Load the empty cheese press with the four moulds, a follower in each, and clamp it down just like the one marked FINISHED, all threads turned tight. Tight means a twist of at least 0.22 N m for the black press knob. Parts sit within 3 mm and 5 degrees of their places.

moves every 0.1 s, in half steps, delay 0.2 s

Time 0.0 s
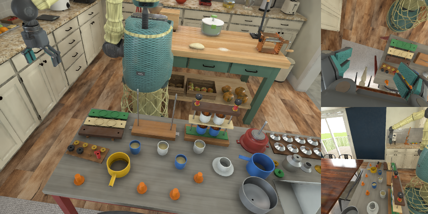C540 R367613451500600499599500488112e439518539

hold
R500496500
R500488500e500488500
R500476500e500474500
R501464502e500462500
R501456502e500458500
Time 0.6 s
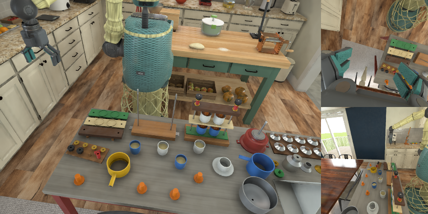C540 R367610451500600499599500488112e439516539

R502448499e500456503
R502448499e500458503
R501454502e501460502
R501458502e500460500
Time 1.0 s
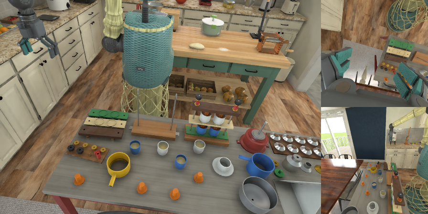C540 R367600451500600500599500488112e439507540

R500460500e499458498
R500460500e499458498
R500458500e500458500
R500456500e500458500
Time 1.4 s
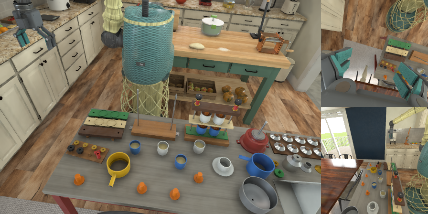C540 R367591451500600500599500488112e439498540

R500456500e500458500
R502462499e500458500
R502460499e500458500
R501456502e500458500
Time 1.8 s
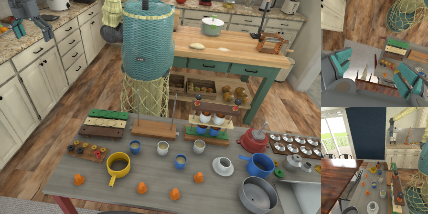C540 R367582451500600499599500488112e439489540

R501456502e500458500
R501460502e500458500
R500460500e500458500
R500462500e500458497
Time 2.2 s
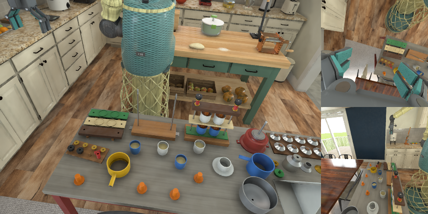C540 R367573451500600499599500488112e439480540

R500472500e499460496
R502484499e499474496
hold
hold
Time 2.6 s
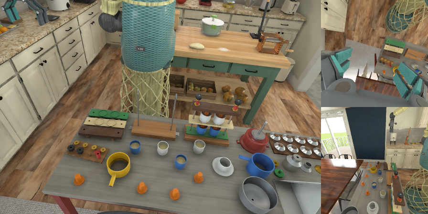C540 R367567451500600499599500488112e439472539

hold
R501498502
hold
B500500504
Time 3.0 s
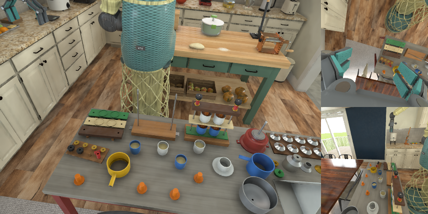C540 R367567451500600499599500488112e439472539

B498500515
B495500532
R504498499 B493500549
B492500560
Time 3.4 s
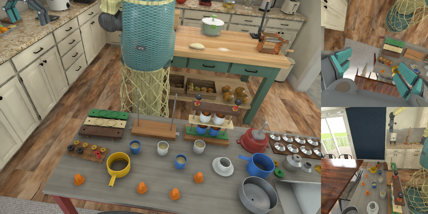C540 R371567448500600499600500491112e440472539

R506498498 B491499565
B491499563
B492500554
B494500541
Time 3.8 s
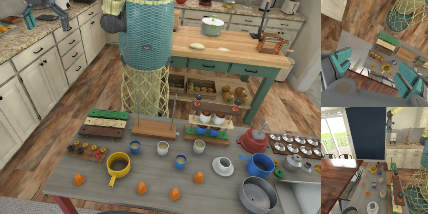C540 R401567433500600500599500511112e451472536

B497500525
R496500501
hold
R496500501
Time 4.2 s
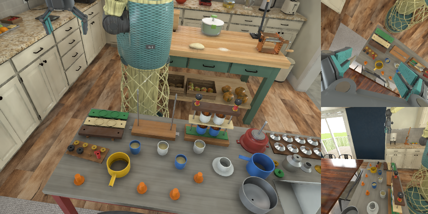C540 R414567429500600500598500519112e455472535

hold
hold
hold
hold
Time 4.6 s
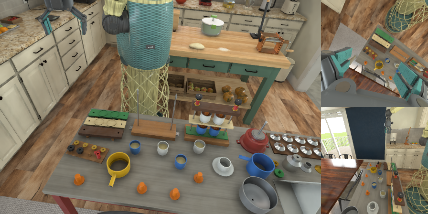C540 R413567429500600499598500519112e454472535

hold
hold
hold
R502486503500504500500e520504502
R506478511500508500500e539508508
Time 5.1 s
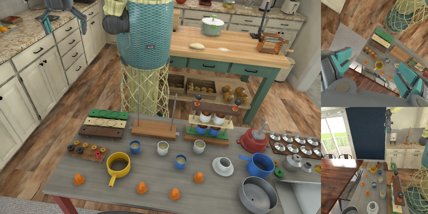C540 R413567429500600499598500519112e454472535

R514490527500512500500e557512514
R514502525500510500500e544510511
R507504512e518504504
hold
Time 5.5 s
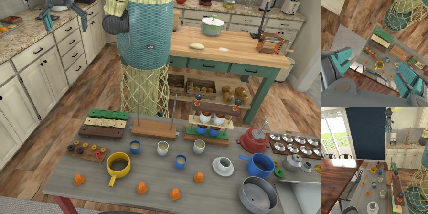C540 R414565432500600499599500514112e461473537

hold
hold
hold
hold
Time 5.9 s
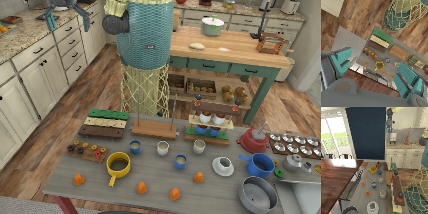C540 R414565433500600499599500512112e464474537

hold
R501498502
hold
hold
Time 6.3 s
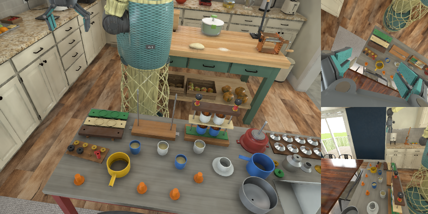C540 R415565433500600499599500512112e464474538

hold
hold
R499502498
R498506501501500502500
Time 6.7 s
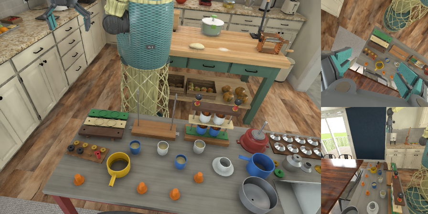C540 R415565434500600499599500512112e464474538

R495514504504498502500
R491526505508498504500e485498487
R485536507509496505500e476496483
R479546509511494507500e471498479
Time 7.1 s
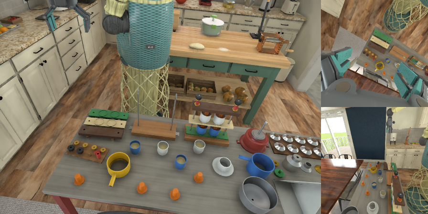C540 R414567434499600502599501513112e463474536

R477554513513494507500e466498473
R478564514515492509500e461498467
R475570517516488510500e458498462
R472578519519486511500e451502460
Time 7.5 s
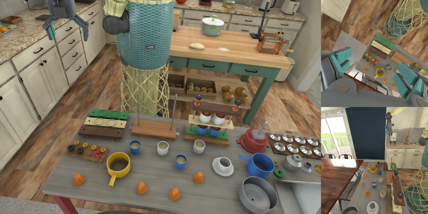C540 R410576436495599509599504516112e458474532

R472580519519484511500e445504456
R474584523519480511500e440506453
R476586521516478510500e436508451
R479590522515474509500e434512448
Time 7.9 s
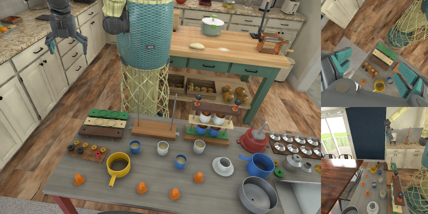C540 R404595440484596523595509529112e444474521

R482592522515472506500e431516447
R487592523514470505500e427520445
R493590521511468504500e424522448
R499590518508464501500e422526449
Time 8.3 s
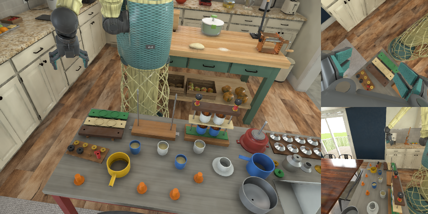C540 R399615445474592530587510548112e429478509

R506588518508464497500e421530450
R514586517505464493500e422534452
R520584515503464490500e421536455
R528580516500462487500e421540458
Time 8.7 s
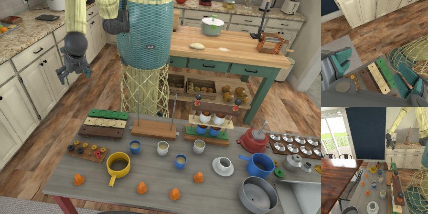C540 R399634448466590528572505570112e412484498

R535574516499464486500e422540462
R541568516496466482500e424542468
R545562515495468481500e427544471
R550554515494470479500e429544474
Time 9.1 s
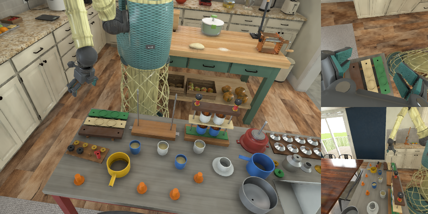C540 R405649451467592520553500585112e400491491

R552548515494472479500e433544476
R552540515494474479500e437542481
R551534516494478479500e442540484
R548526516494480479500e446538489
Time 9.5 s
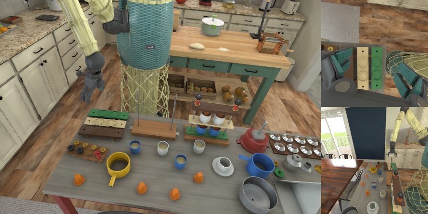C540 R416663454478597509529497596112e383502483

R545520515495482481500e450536491
R541516514496484482500e457532493
R537512512495488484500e465528494
R530508509496490488500e471522495
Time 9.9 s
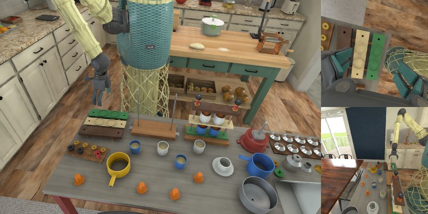C540 R425668457489599504516498599112e375508481

R522506508497492490500e478518497
R517504505498494491500e484514500
R510502503e490508500
Re494504499
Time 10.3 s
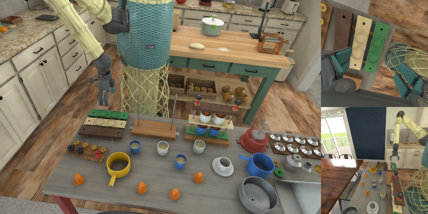C540 R432671459499600500507500600112e369513480

hold
hold
hold
hold
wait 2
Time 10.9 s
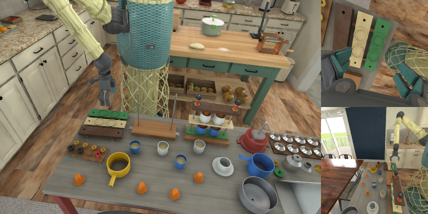C540 R433671460500600500506500600112e368514480

R500500500
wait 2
R500496500
R498484504
R496480508
R494514512
R494554512500500500460e521528458
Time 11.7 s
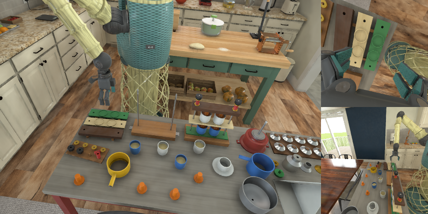C540 R432669460500600500506500600112e367513481

R500574500500500500460e526546439
R505570491500500500460e526550439
R508550491500500500464e520540454
R506528495
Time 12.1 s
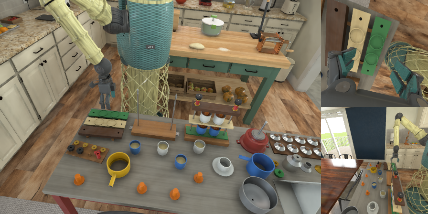C540 R432682460500600500506500600073e372520472

R503510498
R502504499
hold
hold
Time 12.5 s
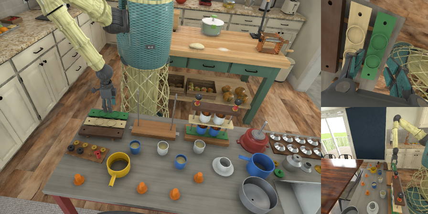C540 R433686460500600500507500600063e373524468

hold
hold
hold
R500508500
R500520503
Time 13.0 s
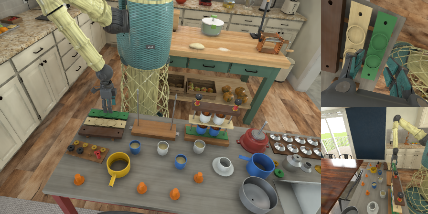C540 R433686460500600500507500600063e373524468

R500536503
R500546503
R500544500
R500534500
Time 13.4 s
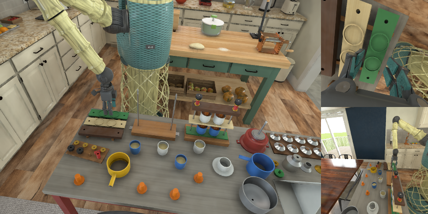C540 R432693460500600500506500600063e374530463

R501522502
R501516502
hold
hold
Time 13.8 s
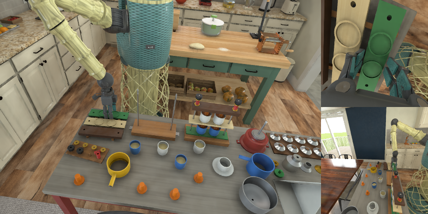C540 R432699460500600500507500600063e374536459

hold
R501500502500500500486
hold
hold
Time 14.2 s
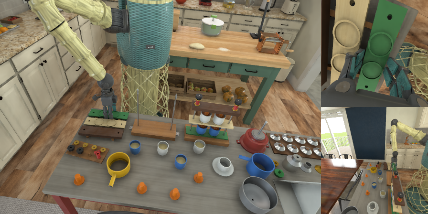C540 R432699460500600500507500600057e374536459

hold
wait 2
R500484500
R502466499e499466521
R502434493e505436539
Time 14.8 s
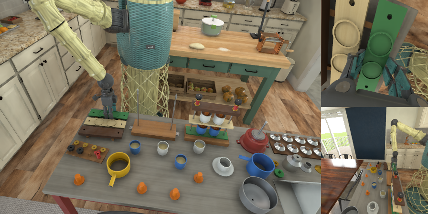C540 R432698460500600500507500600057e374535460

R505410486e506416556
R510398464e498418565
R516400442e482442562
R521408423e471468548
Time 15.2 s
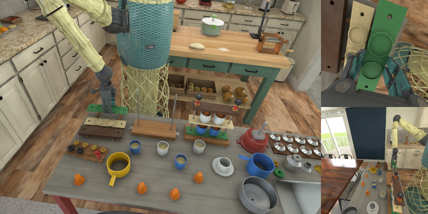C540 R433681456500600500507500600057e374520471

R526418413500502500500e472488529
R534424410e486498511
R541426410e501498502
R551430419498502501500e518496494
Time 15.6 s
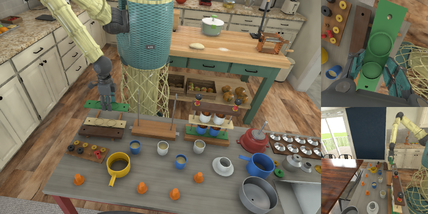C540 R439662439500600500507500600057e369516478

R561432429
R575434444
R589434458499502498500
R600440475e564482481
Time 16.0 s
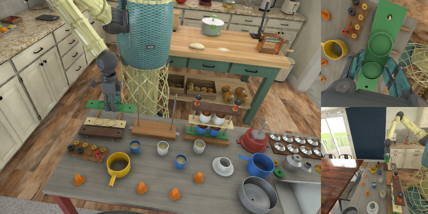C540 R451647423500600500508500600057e375514476

R604446487500502500500e566484481
R606452496
R607454500
R608456505
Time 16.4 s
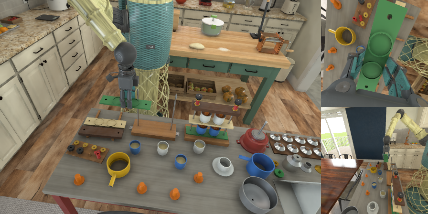C540 R473636419499600500510500600057e390509472

R603460508e568488490
R587466508499502498500
R571474506
R546482504
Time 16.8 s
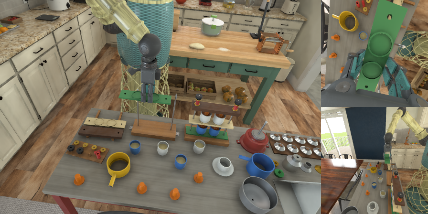C540 R495627420499600500510500599057e406506471

R528488503
R512494503
hold
hold
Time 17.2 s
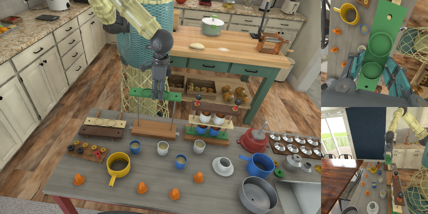C540 R502624421500600499511501599057e412505470

hold
hold
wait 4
R503500513
R503502530
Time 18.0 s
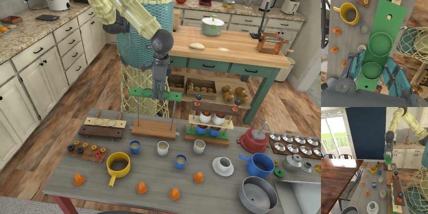C540 R502624421500600499511501599057e412505470

R505504549
R507504558502500499500e498488514
R505512549e499496506
R502518529
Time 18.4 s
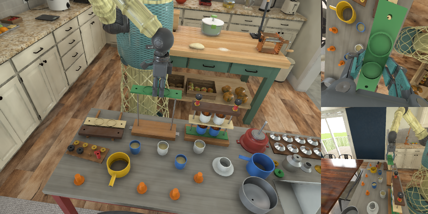C540 R503625430500600499511501599057e412502473

R501520512
R501518504
R501514502
R500514503496500498500
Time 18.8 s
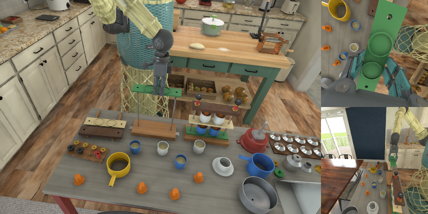C540 R503630434501600500511500599057e413502473

R498518504487500493500
R498522507481500489500
R499522506485500491500
R500524503
